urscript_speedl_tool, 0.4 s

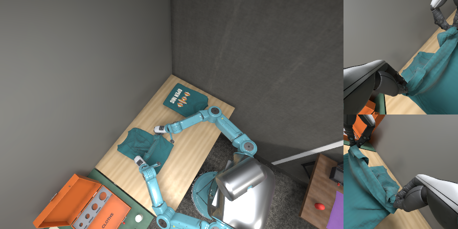R -118 1214 406, -13 99 3, -96 -14 24, 0, tips 15 38 125, 21 52 126, 6 53 127. L -236 1214 201, -10 99 9, 73 14 -66, 0, tips 16 -39 125, 22 -53 126, 6 -50 125. Base. Camera 1385, -2 91 42, 100 2 0

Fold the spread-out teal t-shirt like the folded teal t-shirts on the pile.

speedl(in_tool([0.000, 0.000, 0.000, 0.00, 0.00, 0.00]), a=5) # right
rq_move(255) # right
set_thumb([0.000, 0.000, 0.000]) # right
set_index([0.000, 0.000, 0.000]) # right
set_middle([0.000, 0.000, 0.000]) # right
speedl(in_tool([0.000, 0.000, 0.000, 0.00, 0.00, 0.00]), a=5) # left
rq_move(255) # left
set_thumb([0.000, 0.000, 0.000]) # left
set_index([0.000, 0.000, 0.000]) # left
set_middle([0.000, 0.000, 0.000]) # left
set_base([0.131, 0.000, -0.008])
